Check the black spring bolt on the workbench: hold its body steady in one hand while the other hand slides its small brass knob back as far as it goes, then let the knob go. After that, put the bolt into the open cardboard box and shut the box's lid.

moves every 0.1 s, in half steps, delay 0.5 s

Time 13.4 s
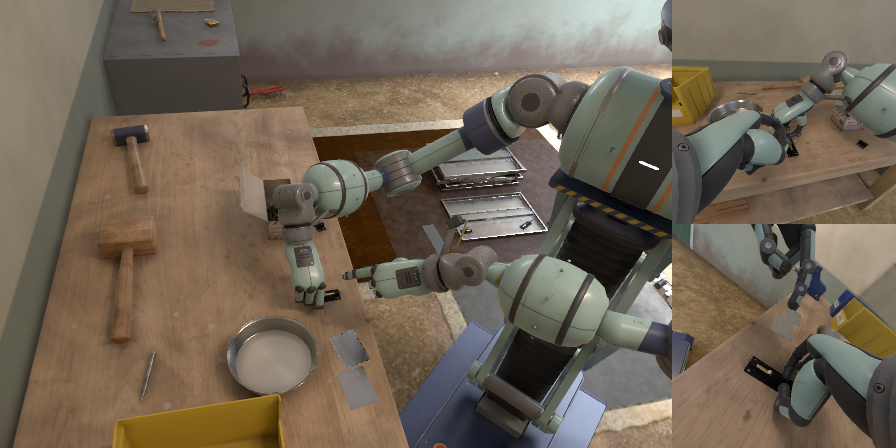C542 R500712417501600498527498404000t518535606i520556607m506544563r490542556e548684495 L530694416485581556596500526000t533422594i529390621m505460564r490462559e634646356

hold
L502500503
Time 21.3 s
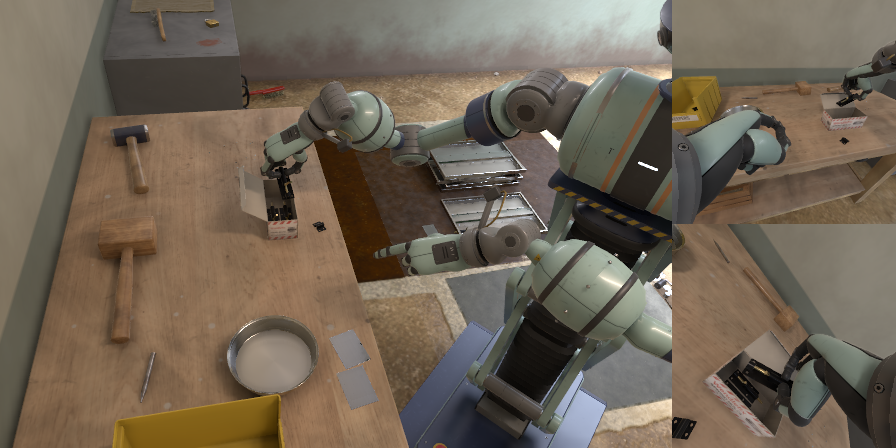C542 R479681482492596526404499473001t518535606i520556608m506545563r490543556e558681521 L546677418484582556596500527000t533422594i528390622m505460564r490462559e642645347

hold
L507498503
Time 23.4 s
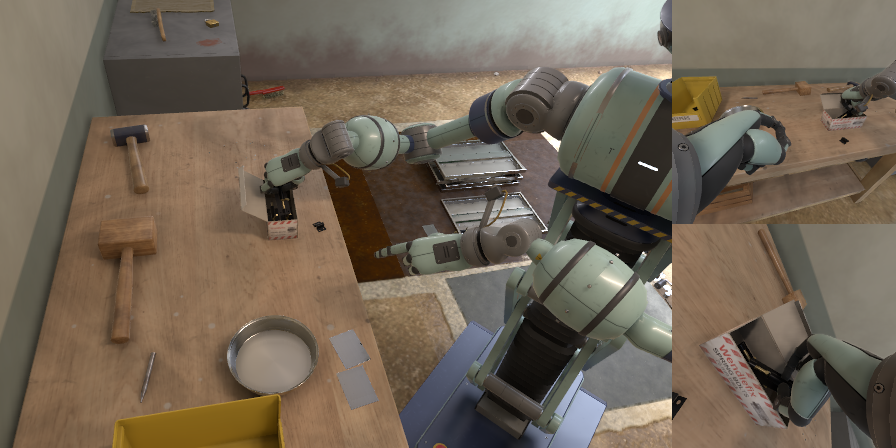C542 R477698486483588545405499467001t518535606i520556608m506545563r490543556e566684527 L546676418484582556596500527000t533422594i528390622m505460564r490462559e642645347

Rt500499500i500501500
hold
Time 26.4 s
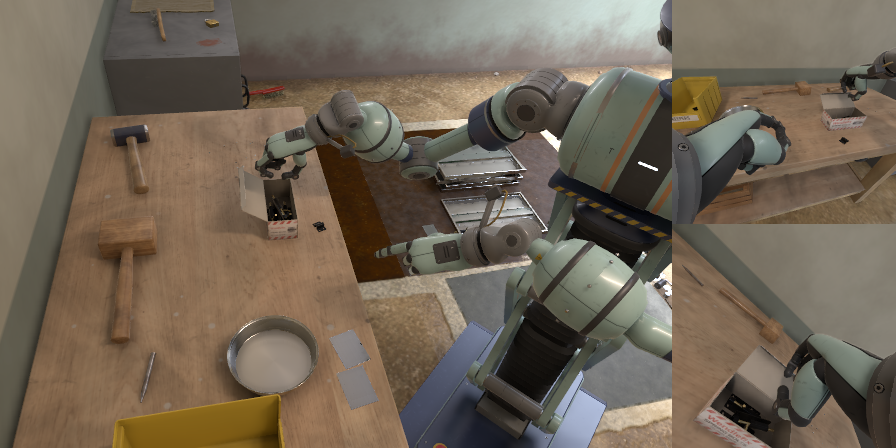C542 R477680475477597510404479480007t518532606i518563608m506544574r490540566e564688517 L546677418484582556596500527000t533422594i528390622m505460564r490462559e642645347

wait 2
Rt503501501i500503501m500500501
Rt524514502i498519509m499502517r500499507
Rt542531495i498549508m498527545r498508533
R504500502t544547482i506569493m497579545r495549553
Rt524554470i509557484m499600517r492594533
Rt496548469i509533481m500585483r493596500
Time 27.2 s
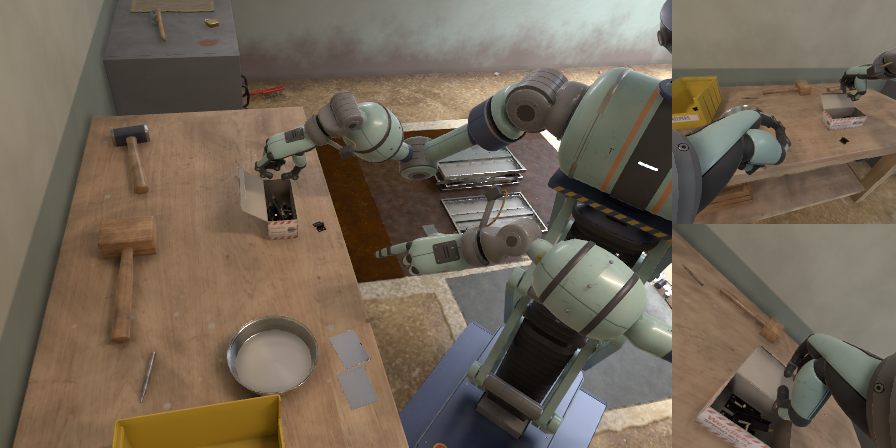C542 R477680475477597510404479480007t518532606i518563608m506544574r490540566e564688517 L546677418484582556596500527000t533422594i528390622m505460564r490462559e642645347

Rt491529479i506512490r498562477
Rt495511490i502501498m501513488r500522483
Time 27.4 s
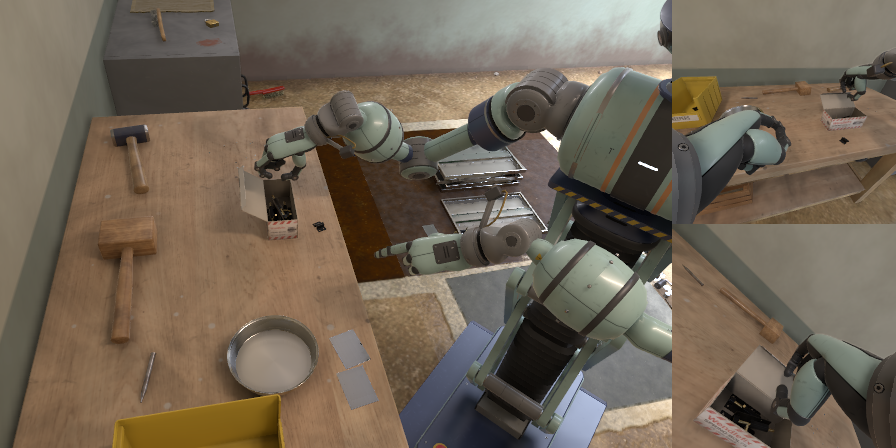C542 R477680475477597510404479480006t531537609i517573614m506543584r490539570e564688517 L546677418484582556596500527000t533422594i528390622m505460564r490462559e642645347

Rt499500500i500483510m500493505r501502498
Rt502496503i498459514m500467516r502480512
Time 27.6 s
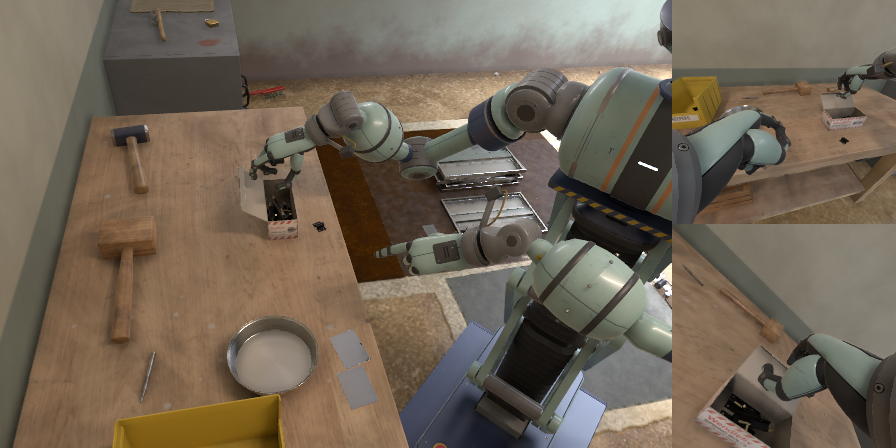C542 R477680475477597510404479480025t564566599i519622613m504590627r486561613e564688517 L546677418484582556596500527000t533422594i528390622m505460564r490462559e642645347

Rt503495505i497450505m500446512r504454515
Rt504495505i498458496m501448502r504444505
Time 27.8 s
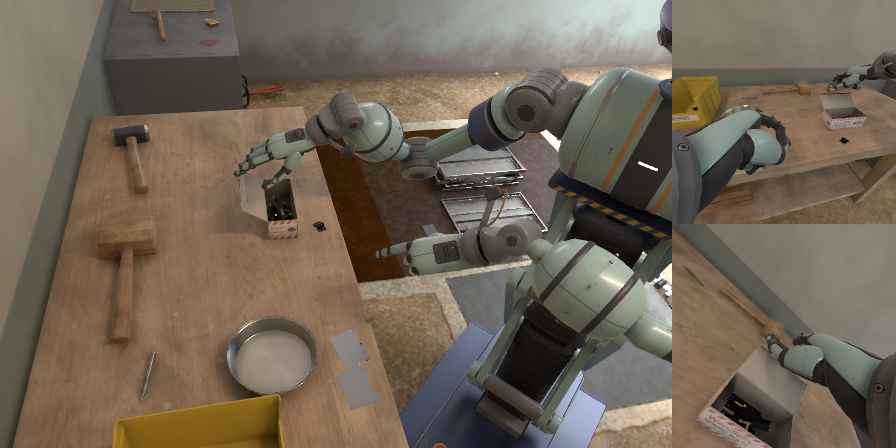C542 R477680475477597510404479480031t564597578i525640601m504646610r482633609e564688517 L546677418484582556596500527000t533422594i528390622m505460564r490462559e642645347

Ri499479494m501466495r503456494
Ri500491496m500486496
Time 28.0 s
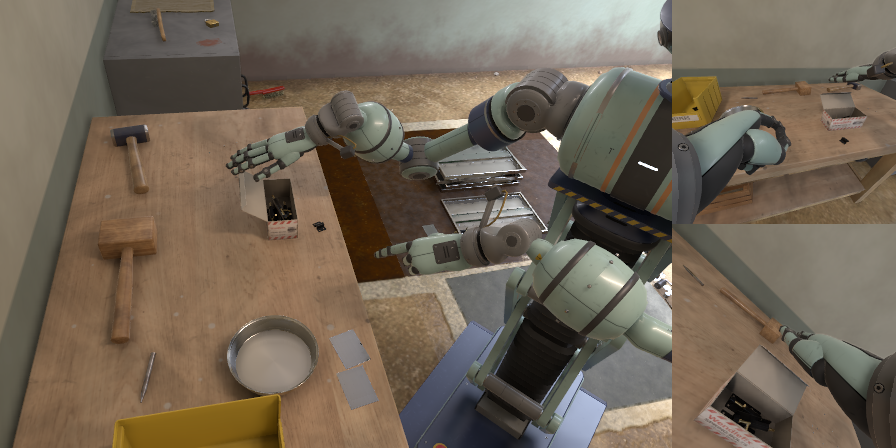C542 R477680475477597510404479480028t560603573i526640600m504652603r482644599e564688517 L546677418484582556596500527000t533422594i528390622m505460564r490462559e642645347

Rm500493496
hold
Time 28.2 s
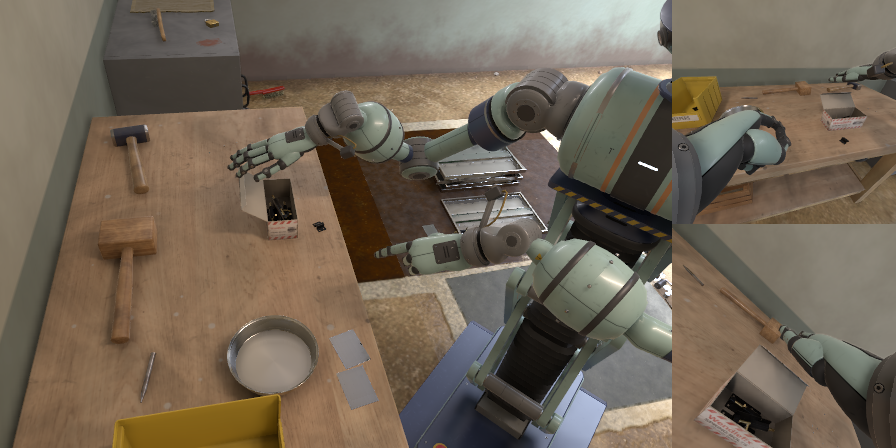C542 R477680475477597510404479480007t560600576i525613612m504631616r483632608e564688517 L546677418484582556596500527000t533422594i528390622m505460564r490462559e642645347

R495500496495500503500
R483504484489500509500
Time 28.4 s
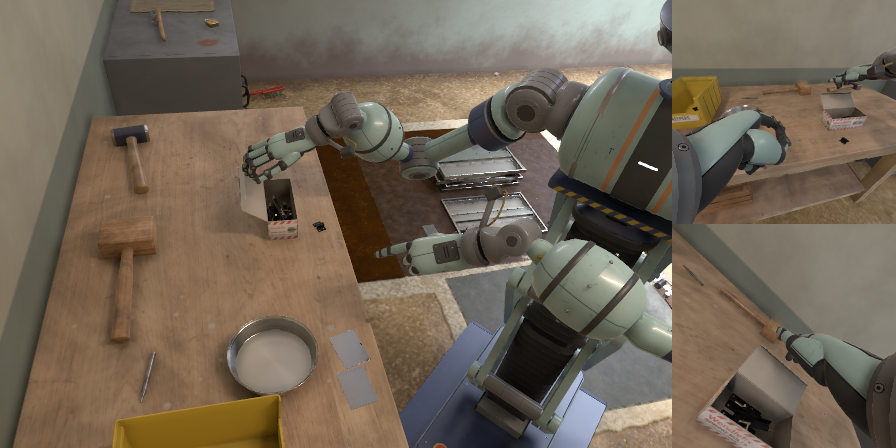C542 R477680475477597510404479480000t564597579i523586607m505595616r486592612e564688517 L546677418484582556596500527000t533422594i528390622m505460564r490462559e642645347

R469510472483498518500
R459516464478498522500
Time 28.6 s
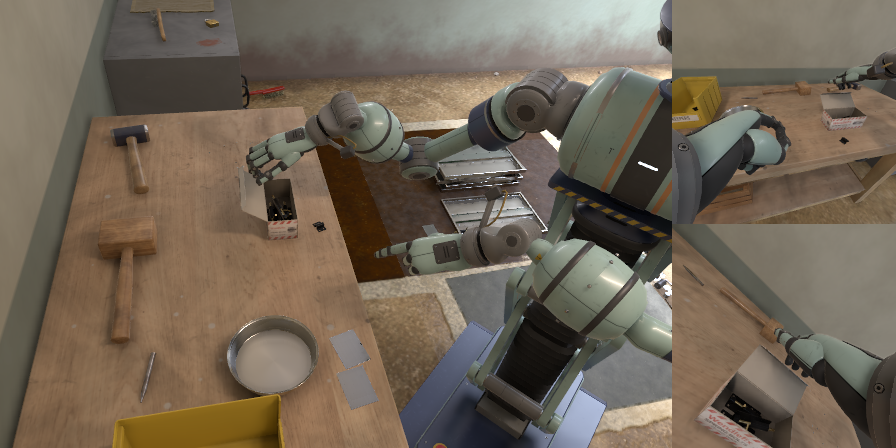C542 R477680475477597510404479480000t564596580i523582606m505587614r487579606e564688517 L546677418484582556596500527000t533422594i528390622m505460564r490462559e642645347

R450530465480498521500
R444546473486498515500
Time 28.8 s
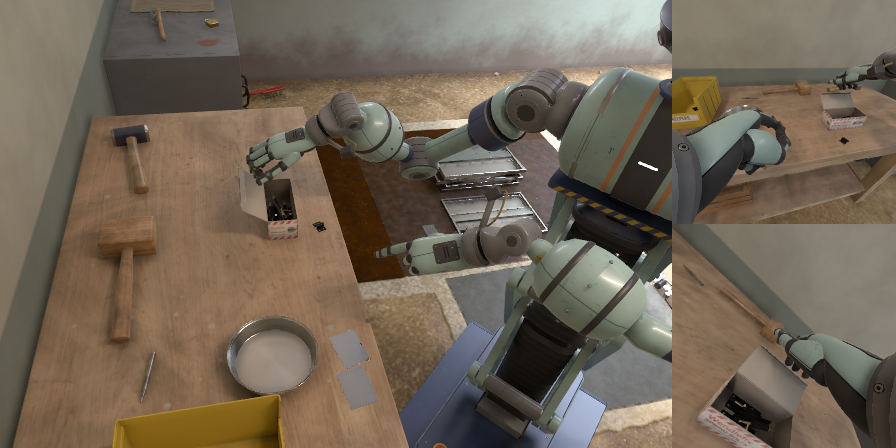C542 R477680475477597510404479480000t564596580i523581605m505584611r487579606e564688517 L546677418484582556596500527000t533422594i528390622m505460564r490462559e642645347

R456556485
R481556495498500504500
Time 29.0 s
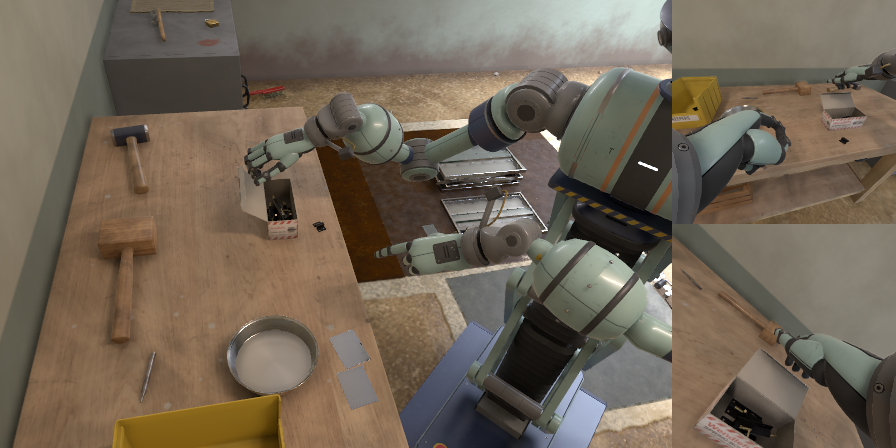C542 R475681472473596505405474481000t564596580i523581605m505584611r487579606e565690515 L546676418484582555596500527000t533422594i528390622m505460564r490462559e642645347

R509542504
R536518509
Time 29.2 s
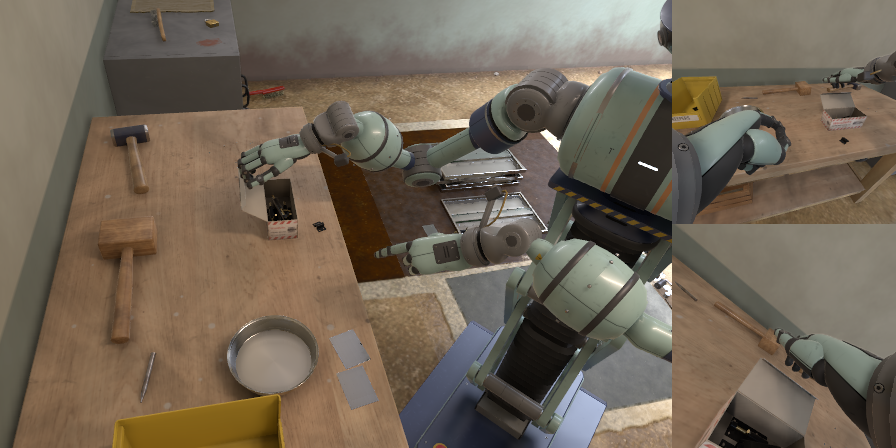C542 R469683468465594497408465483000t564596580i523581605m505584611r487579606e567693511 L546677418484582555596500527000t533422594i528390622m505460564r490462559e642645347

R549492512
R551472511
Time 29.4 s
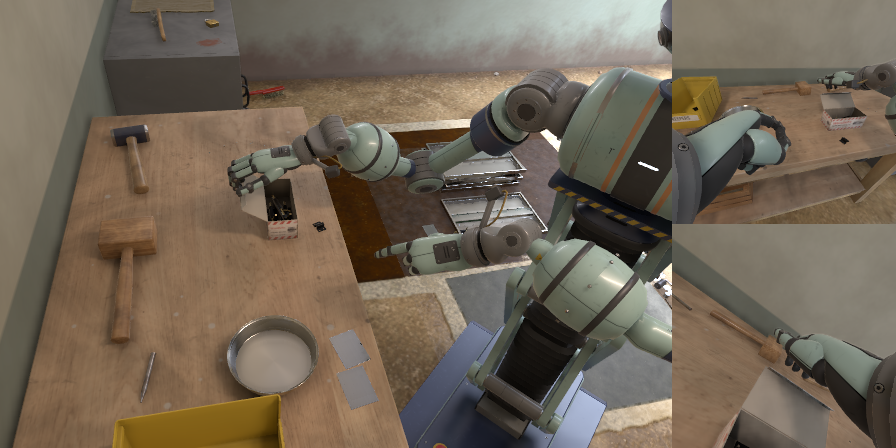C542 R463688465461592493410460483000t564596580i523581605m505584611r487579606e567694509 L546676418484582556596500527000t533422594i528390622m505460564r490462559e642645347

R554466512
R558472514
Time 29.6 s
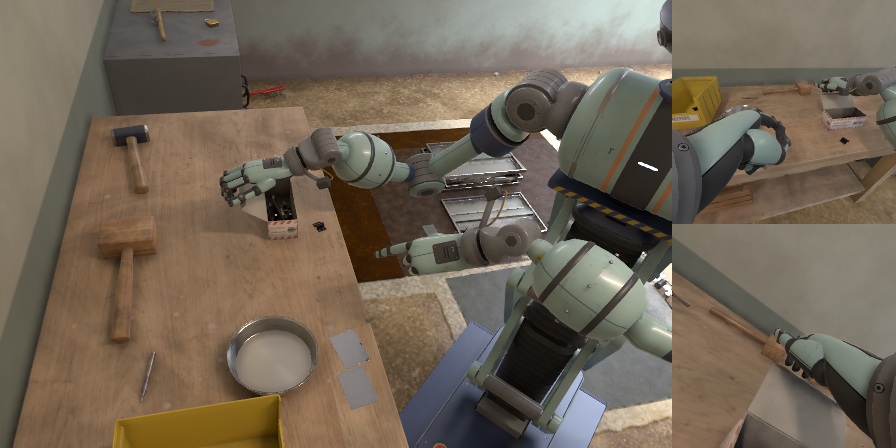C542 R462694464460592493410460484000t564596580i523581605m505584611r487579606e570696509 L546677418484582556596500527000t533422594i528390622m505460564r490462559e642645347

R561488519
R560502522
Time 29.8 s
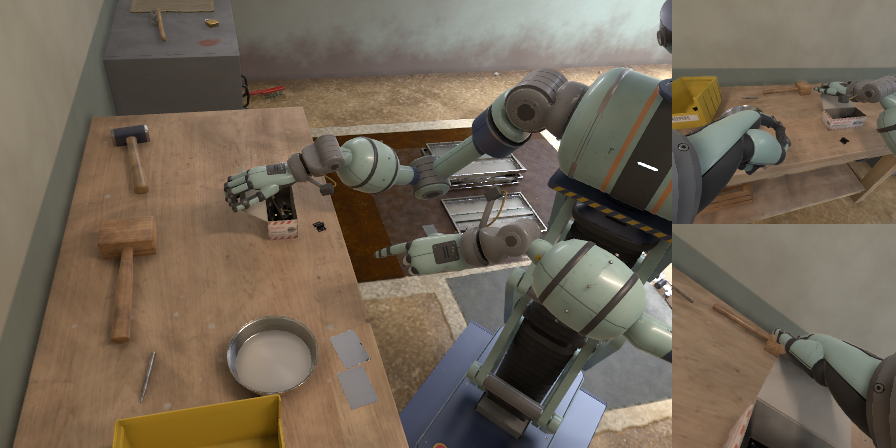C542 R466695465460591493410459484000t564596580i523581605m505584611r487579606e574697510 L546677418484582556596500527000t533422594i528390622m505460564r490462559e642645347

R556516527
R549530527
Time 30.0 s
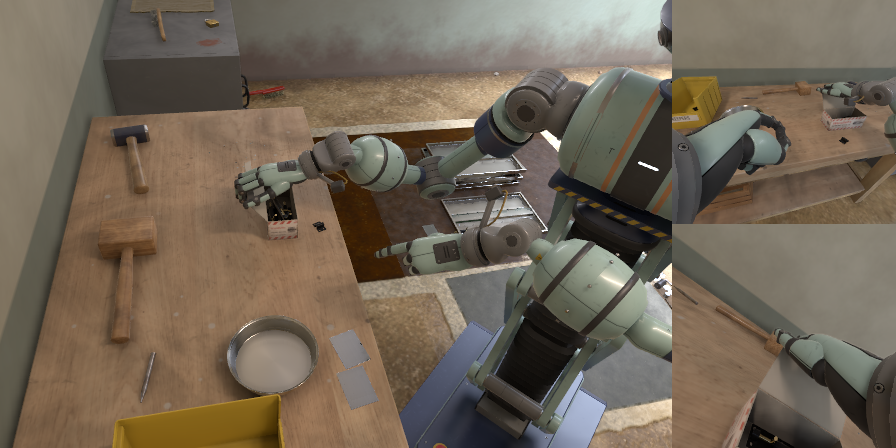C542 R471692466460591493410459484000t564596580i523581605m505584611r487579606e577698512 L546676418484582556596500527000t533422594i528390622m505460564r490462559e642645347

R536538525
R524538520
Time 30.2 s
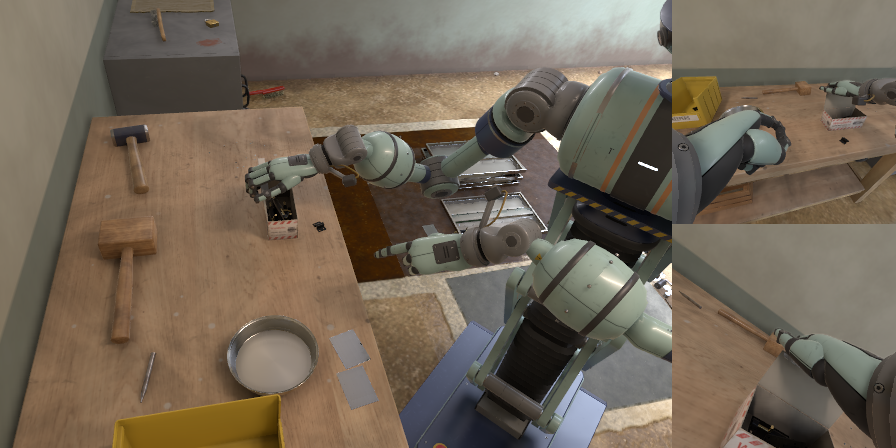C542 R477689468460591493410459484000t564596580i523581605m505584611r487579606e581699514 L546677418484582556596500527000t533422594i528390622m505460564r490462559e642645347

R515532514
R509522506
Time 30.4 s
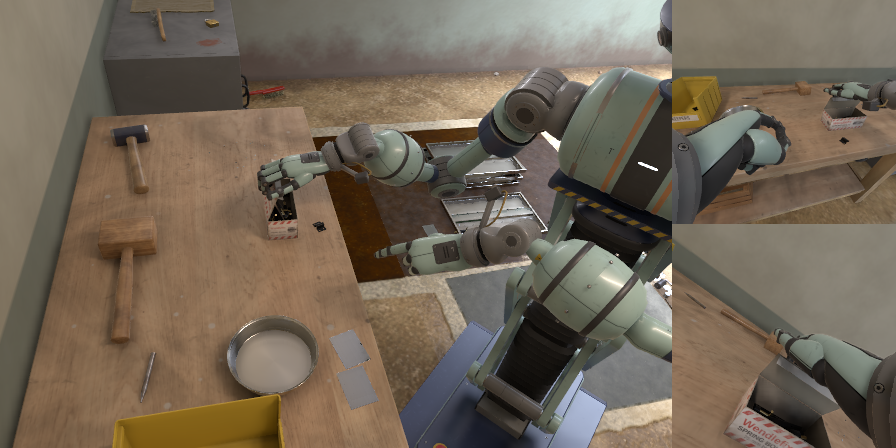C542 R484690470460591493410459484000t564596580i523581605m505584611r487579606e588700516 L546677418484582556596500527000t533422594i528390622m505460564r490462559e642645347

R505516504
R502512503
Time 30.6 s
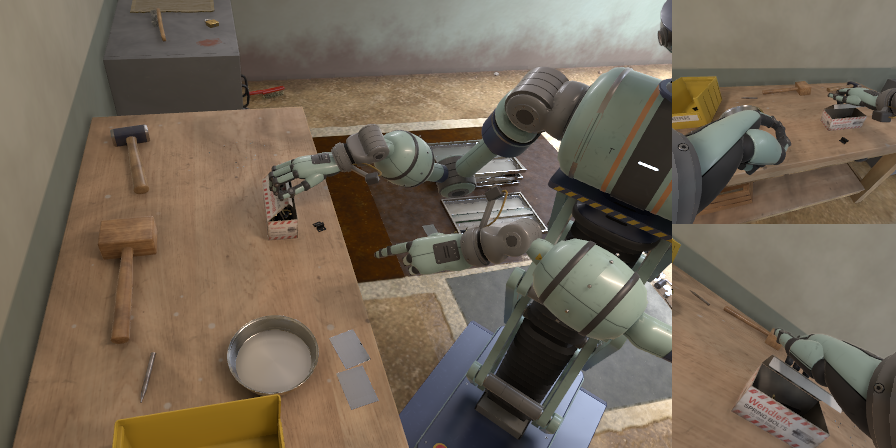C542 R489694473460591493410459484000t564596580i523581605m505584611r487579606e594701517 L546676418484582556596500527000t533422594i528390622m505460564r490462559e642645347

R504510502
hold
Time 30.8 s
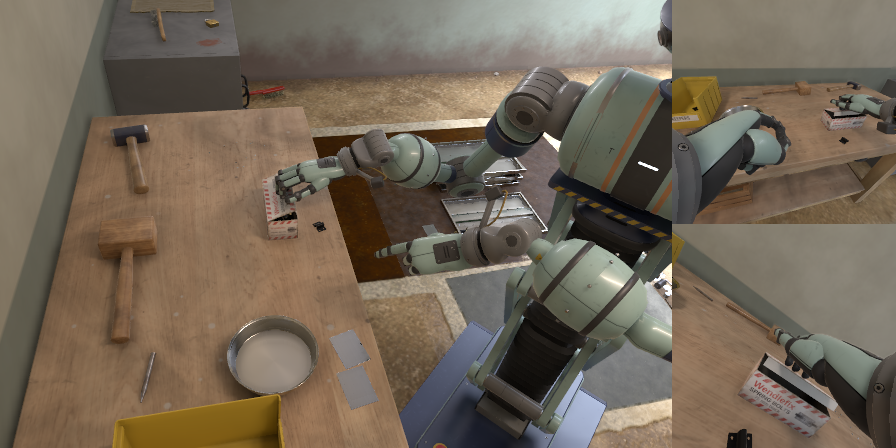C542 R491698474460591493410459484000t564596580i523581605m505584611r487579606e598701518 L546677418484582556596500527000t533422594i528390622m505460564r490462559e642645347

Rm500499501
hold
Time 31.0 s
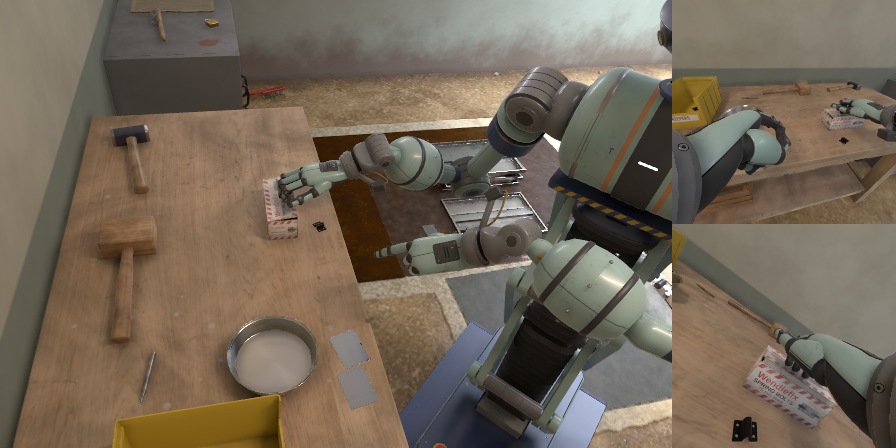C542 R491700475460591493410459484000t564596580i523581605m505584611r487579606e600701518 L546677418484582556596500527000t533422594i528390622m505460564r490462559e642645347

hold
R501484502m500498501
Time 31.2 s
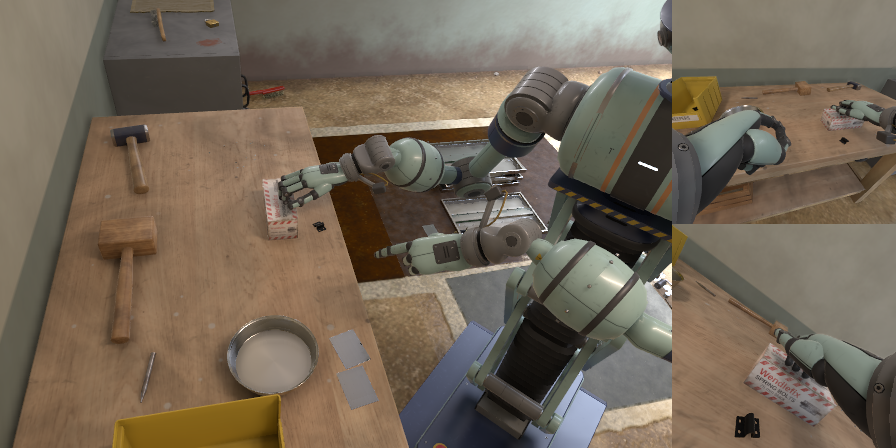C542 R491701475459591493410459484000t564596580i523581605m505584610r487579606e601701518 L546676418484582556596500527000t533422594i528390622m505460564r490462559e642645347

R504460502m500498502
R513434499m500499501
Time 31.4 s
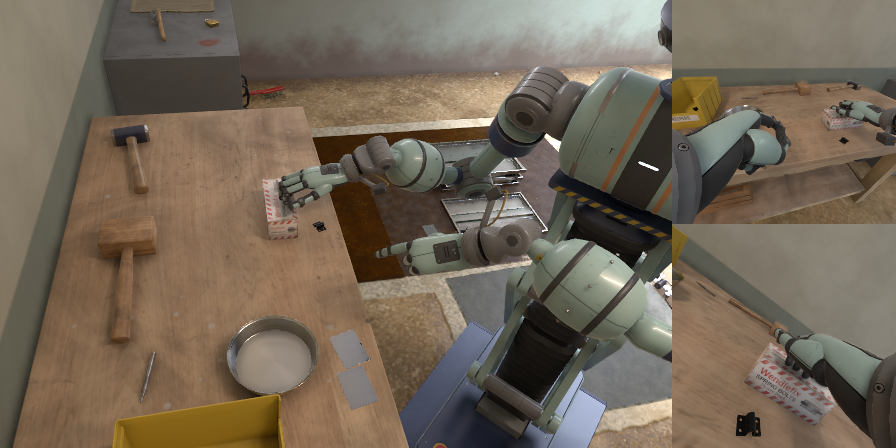C542 R492701475459591493410459484000t564596580i523581605m505585610r487579606e601701518 L546676418484582555596500527000t533422594i528390622m505460564r490462559e642645347

R523424495m500500499e449492501
R527434495m500500499
R524450497
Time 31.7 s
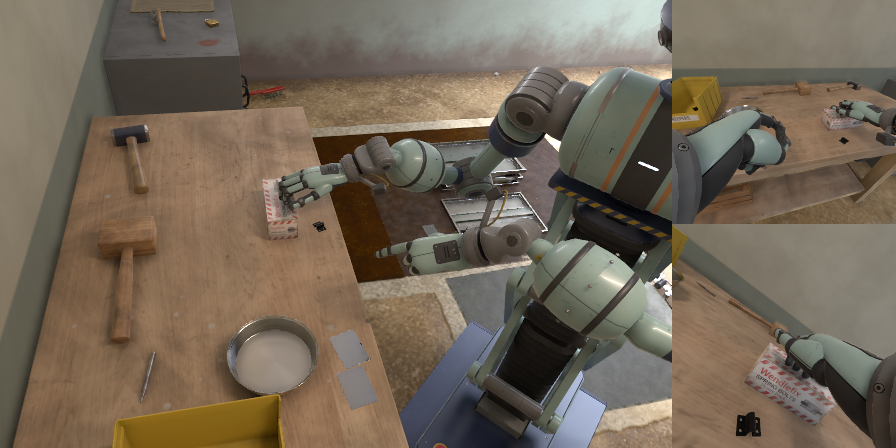C542 R492701475459591493410459484000t564596580i523581605m505585611r487579606e600701518 L546676418484582556596500527000t533422594i528390622m505460564r490462559e642645347

R513474499
R505492501
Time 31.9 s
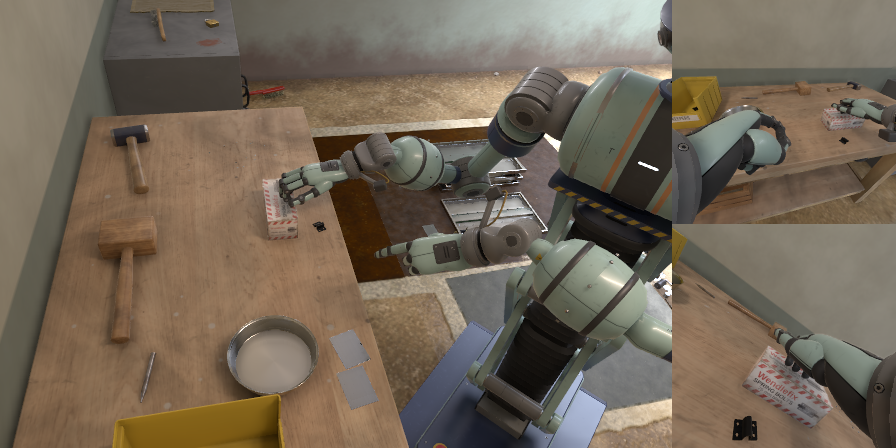C542 R492695475460591493410459484000t564596580i523581605m505584612r487579606e597701518 L546677418484582556596500527000t533422594i528390622m505460564r490462559e642645347

hold
hold
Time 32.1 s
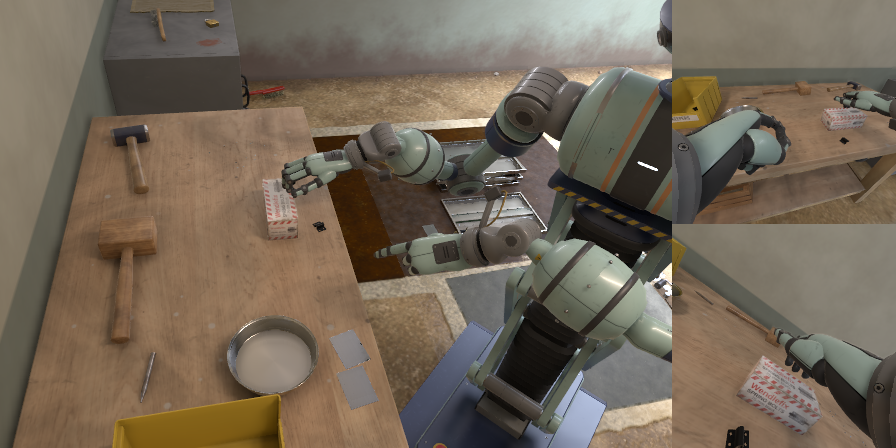C542 R495687474460591493410459484000t564596580i523581605m505584611r487579606e594699520 L546677418484582556596500527000t533422594i528390622m505460564r490462559e642645347

hold
hold
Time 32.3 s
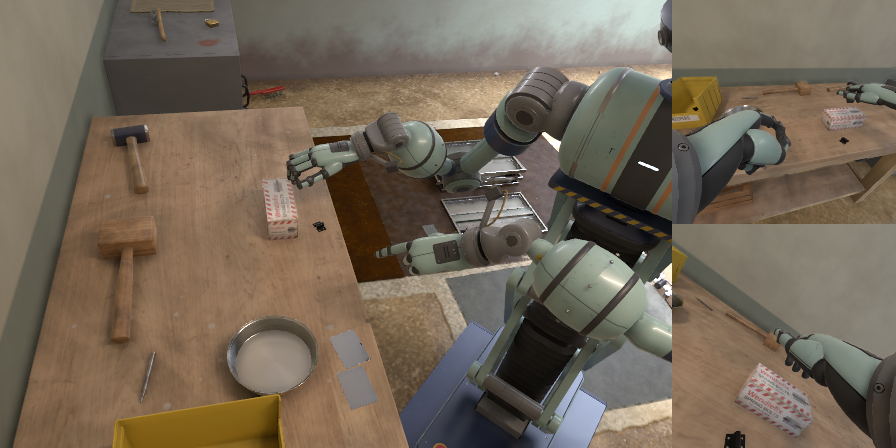C542 R497683473460591493410459484000t564596580i523581605m505584611r487579606e592699520 L546676418484582555596500527000t533422594i528390622m505460564r490462559e642645347

hold
hold
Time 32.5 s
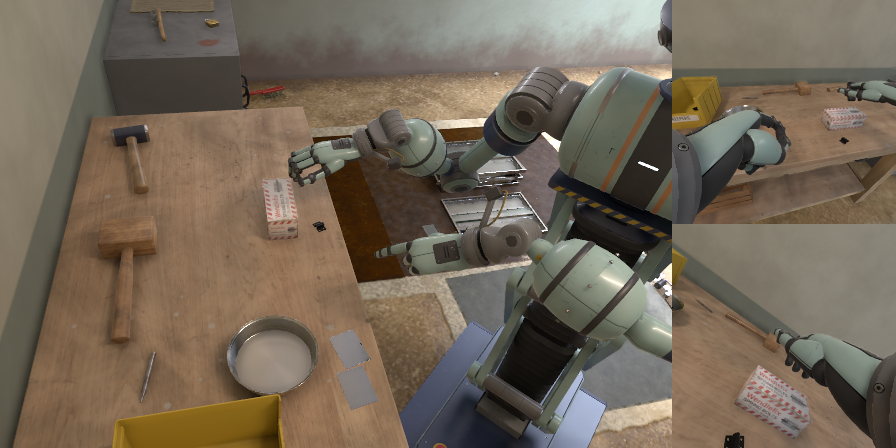C542 R497683473460591493410459484000t564596580i523581605m505584611r487579606e592699520 L546677418484582556596500527000t533422594i528390622m505460564r490462559e642645347

hold
hold
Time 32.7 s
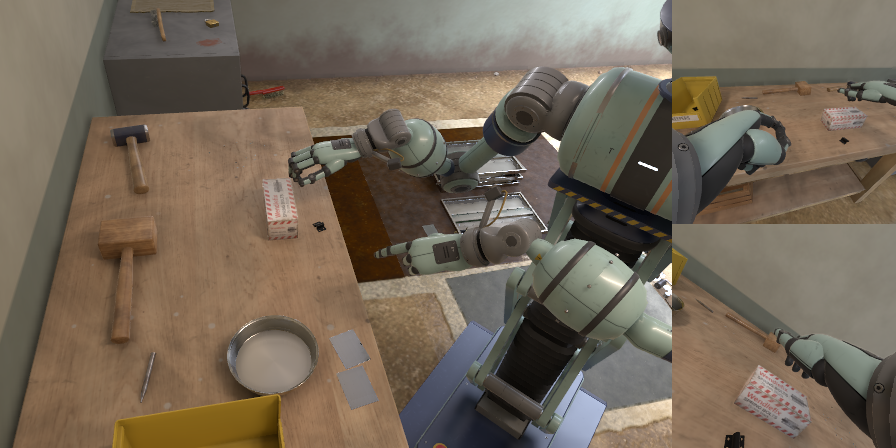C542 R497683473460591493410459484000t564596580i523581605m505584611r487579606e592699520 L546677418484582556596500527000t533422594i528390622m505460564r490462559e642645347

hold
hold
